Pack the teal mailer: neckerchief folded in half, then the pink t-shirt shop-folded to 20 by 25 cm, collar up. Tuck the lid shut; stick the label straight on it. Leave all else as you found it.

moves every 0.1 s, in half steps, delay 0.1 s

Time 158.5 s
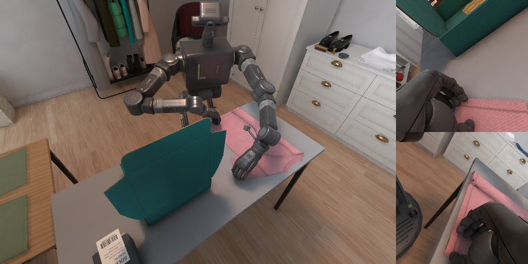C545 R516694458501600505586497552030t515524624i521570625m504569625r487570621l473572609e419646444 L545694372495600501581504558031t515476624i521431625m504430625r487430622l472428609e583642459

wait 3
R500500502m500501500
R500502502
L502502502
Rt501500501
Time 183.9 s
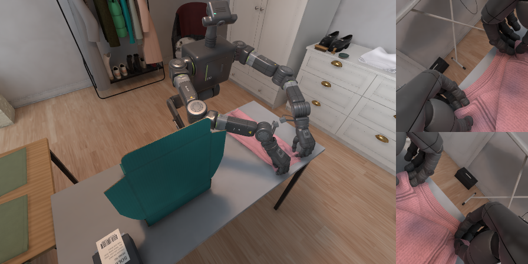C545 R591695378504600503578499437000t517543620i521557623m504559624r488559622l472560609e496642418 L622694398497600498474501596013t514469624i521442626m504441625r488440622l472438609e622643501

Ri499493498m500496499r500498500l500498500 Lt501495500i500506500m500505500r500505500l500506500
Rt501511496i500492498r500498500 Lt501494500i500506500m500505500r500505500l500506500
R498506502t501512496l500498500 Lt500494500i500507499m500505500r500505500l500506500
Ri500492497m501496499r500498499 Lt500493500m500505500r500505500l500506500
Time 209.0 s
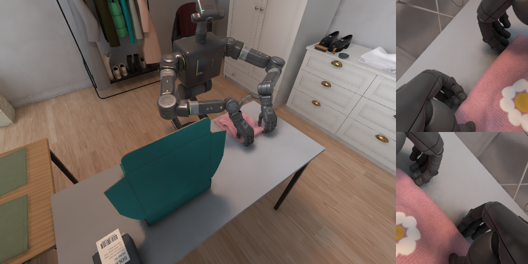C545 R559693423497600507578507437036t515521624i521573625m504572625r487573621l472575609e462642431 L589693444494600506474493596036t514479625i521428625m504427625r488427621l472425609e622644536

hold
R498506502
hold
Rt500499500
Rt500498500 Lt501501499
hold
Rt500502500i500499500m500499500r500499500l500498500 Lt501498500i500501500m500501500r500501500l500502500
Rt500505500i500495500m500495500r500495500l500495500 Lt500496500i500504500m500505500r500504500l500505500
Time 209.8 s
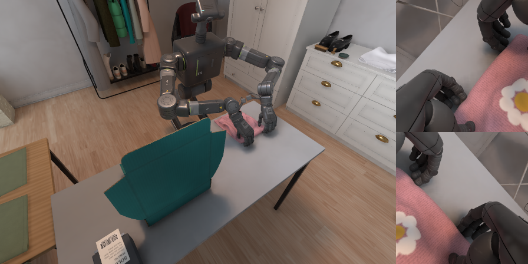C545 R559693423497600507578507437036t515522625i521572625m504572625r487573621l472575609e462642431 L589693444494600506474493596036t515479624i521428625m504428625r488427621l472426609e622645536

Rl500495500 Ll500505500
Rt500505500i500495500m500495500r500495500l500495500 L500506502t500496500i500504500m500505500r500504500l500505500
Rt500506500i500495500m500495500r500495500l500495500 Lt501496500i500505500m500505500r500504500l500505500
Ri500495500m500495500r500495500l500495500 Lm500505500r500504500l500505500
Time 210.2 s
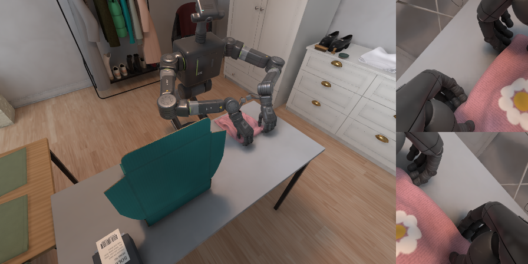C545 R559693423497600507578507437027t515524625i521566625m504566625r487567621l472568609e462642431 L589693444494600506474493596029t514477624i521432625m504434625r488432621l472432609e622645536

R500506500t500502499i500495500m500495500r500495500l500495500 Lt501495500i500505500m500505500r500504500l500505500
Ri500495500m500495500r500495500l500495500 Lt501499500i500505500m500505500r500504500l500505500
Ri500495500m500495500r500495500l500495500 Li500505500m500505500r500504500l500505500
Ri500494500m500495500r500495500l500495500 Li500506500m500505500r500504500l500505500
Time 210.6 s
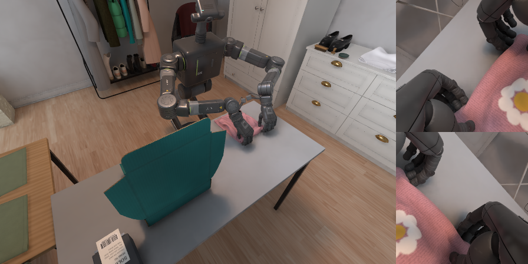C545 R559693423497600507578507437022t515523624i521561626m504560625r487560621l472562609e462642431 L589693444494600506474493596025t515478625i521437626m504439626r488437621l472439609e622645536

Rt500501500i500494500m500495500r500495500l500495500 Li500506500m500506500r500504500l500505500
Ri500493500m500495500r500495500l501495500 L500504502i500507500m500506500r500504500l500505500
Ri500493499m500494500r500495500l501495500 Lt500498500i500507499m500506499r500504500l500505500
Ri500492499m500494500r500495500l500495500 Li500508499m500507499r500504500l501505500
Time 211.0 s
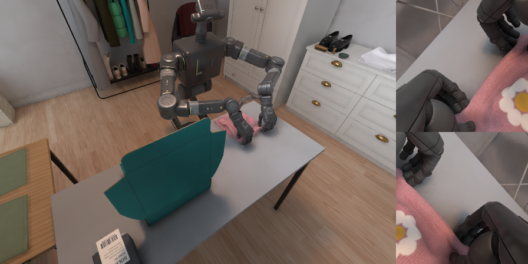C545 R559693423497600507578507437017t515522624i521555626m504555626r487554622l473555609e462642431 L589693444494600506474493596019t515479625i521443626m504445626r488442621l472445609e622645535

Ri500492498m500494499r500495500l500495500 L499506504i500508499m500506499r500504500l501505500
Ri500493498m500493499r500495500l500495500 Li500507499m500506500r500504500l501505500
Rt501514498i499493498m500496498r500496500 Lt500494499i500506498m500503499r500505500l500503500
Rt502524494i498490496m501495497 Lt501484497i499507497m501504498r500507500
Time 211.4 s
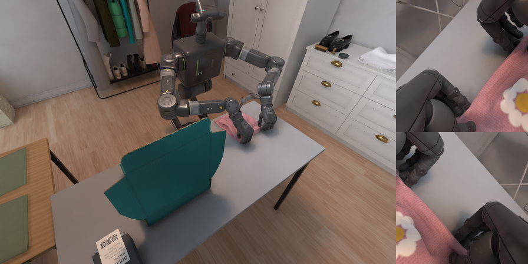C545 R559693423497600507578507437011t515523624i522549625m504549626r487548622l472550609e462642431 L589693444494600506474493596014t515479625i521449626m503450626r488447621l473451609e622645536

Rt503534489i498484493m501493495 Lt502473493i498512495m501506496
R498506500500500500500i498485493m501492496 Lt503466489i498516493m501508496
R498506500
R498508500t504528490i499483493m500490496 Lt503472490i499516493m501509496
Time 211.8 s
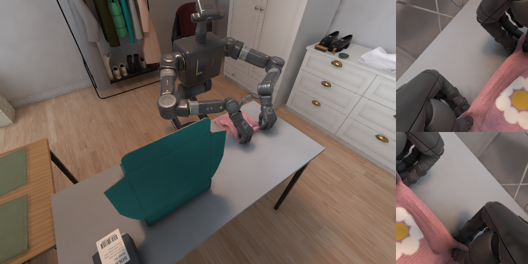C545 R559693423497600507578507437003t515531624i521549625m505549626r487547622l472549609e462642431 L589693444494600506474493596004t515470624i520451625m504451625r488453621l472451609e622645536

Lt503472489i499517492m501510495
Rt503529489 Lt503471489
Rt503530489 L502508502
Lm501510495
R498506502
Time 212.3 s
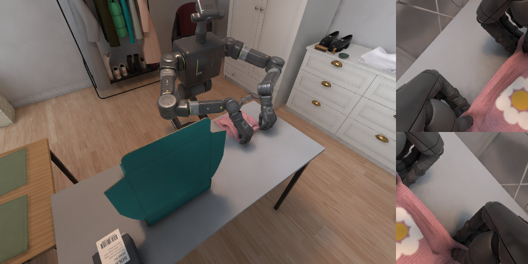C545 R559693423497600507578507437002t515531624i522548625m502548626r487547622l472549609e462642431 L589693444494600506474493596003t515470624i521451625m504451626r488453621l472451609e622645536

Rt503531488 L502506502
hold
hold
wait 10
R498498502 L499498504
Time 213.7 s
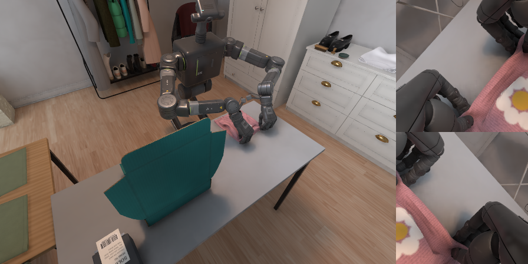C545 R559693423497600507578507437002t515531624i522548625m502548626r487547622l472549609e462642431 L589693444494600506474493596003t516470624i521452625m508452626r488453621l472451609e622645536

R496490501 L499490504500498498500
R496482503 L499480506
R495472505 L497472506
R495464507500498500500 L497464508
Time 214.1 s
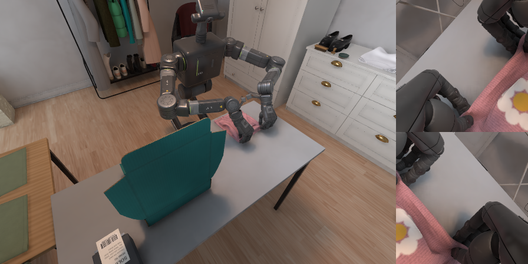C545 R559691424497600507578507437002t515531624i522549625m502548626r487547622l472549609e462641431 L589690444495600506473493596003t516469624i521452625m508452626r488453621l472451609e622643536

R495458507 L495460507
R495456509498498500500 L495456509
R495454511 L495454509498500498500
R492452513498500498500 L492452513496500498500
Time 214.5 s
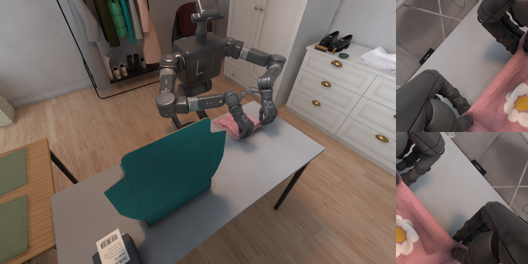C545 R558682425497600507578506438002t515531624i522549625m502548626r487547622l472549609e461637430 L588682446495600505473494596002t516469624i521452625m508452626r488453621l472451609e623640536

R490448515497500496500 L490448517494500499500
R486446518497500496500e486474498 L487446521494500499500e509474509
R485444522497500496500e484472498 L485442522494500497500
R483442526497500496500e484472498 L483442524494500497500
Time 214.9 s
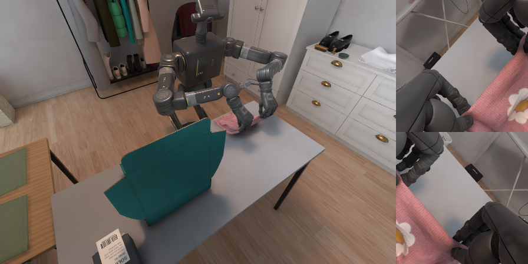C545 R556672428500600504578503438002t515531624i522549625m502548626r487547622l472549609e458632430 L586672449497600501473498596002t516469624i521452625m508452626r488453621l472451609e625635538

R483440526495500493500 L483440526494500499500
R481438526495500493500 L483440526492500499500
R482436528495500495500 L483436526492500497500
R482436530497500496500 L482436528492500497500
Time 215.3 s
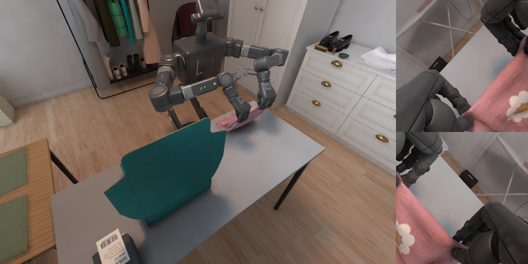C545 R553660433504600501578497438002t515532624i522549625m502549626r487547622l472549609e455627430 L583660454498600496473503596002t516469624i521452625m508452626r488453621l472451609e626630540

R480436530497500494500 L482434530494500499500
R478436527495500493500 L482436530494500499500
R480436528495500495500 L480436530494500497500
R482434530495500495500e494464503 L480434528492500497500e501462506
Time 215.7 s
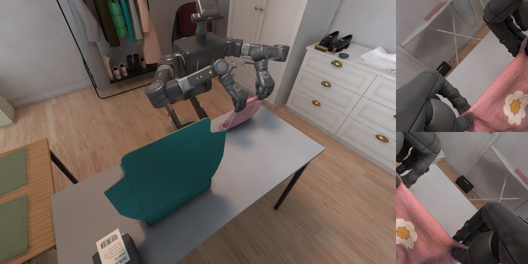C545 R549648439509600497578492438002t515532624i522549625m502549626r487547622l472549609e453622430 L579647459499600491473508596002t516469624i521452625m508452626r488453621l472451609e626625541

R482434528497500494500e491462505 L482436528492500497500
R483436524497500494500 L487436525492500499500
R485438520497500496500 L487436521494500499500
R488440517497500496500 L490438515496500499500
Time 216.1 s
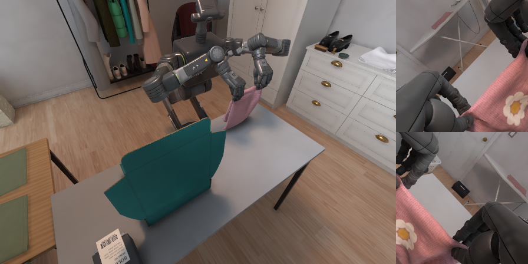C545 R546635443513599495577487438002t515532624i522549625m502549626r487547622l472549609e452615431 L576635464501599486473514595002t516469624i521452625m508452626r488453621l472451609e626617542

R490440513497500496500 L490440513496500499500
R493442511497500496500 L492444513496500499500
R493444511496500498500 L492444513496500498500
R493448511 L495448509496500498500
